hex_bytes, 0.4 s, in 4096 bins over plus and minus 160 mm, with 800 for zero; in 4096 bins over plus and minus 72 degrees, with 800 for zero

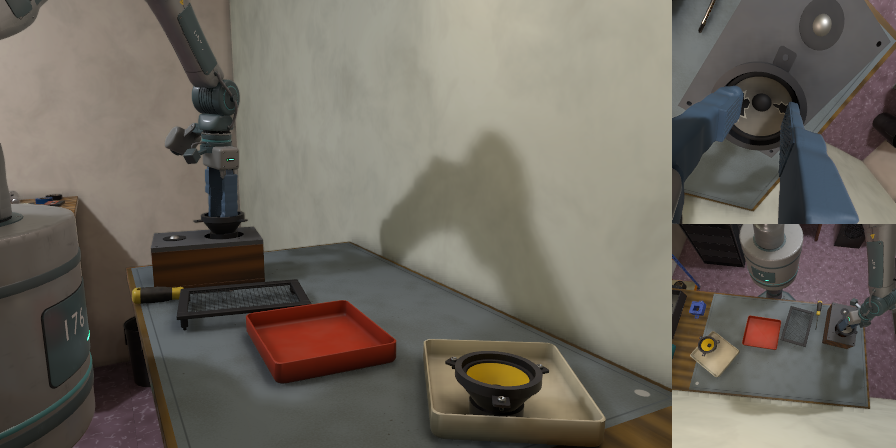R -267 196 1160, -6 100 7, -64 -9 76, 43. Base. Camera 1140, 0 19 98, 100 2 0

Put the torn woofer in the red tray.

84C62A68F7FA7FE8267D9800800800
